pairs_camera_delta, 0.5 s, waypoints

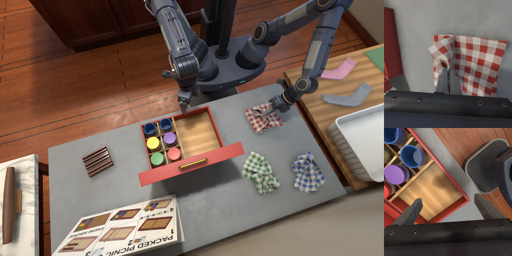R -14 -118 843, 2 37 93, 30 -89 35, 104. L 368 -72 969, -49 47 73, 82 -3 57, 2. Base. Camera 1730, -2 -38 -93

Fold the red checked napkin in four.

L: position x=+25 y=+1 z=+22 rotation rx=-1.1 ry=-2.9 rz=+1.1 grip=-2 | base forward=+0 left=+0 turn_left=+0.0
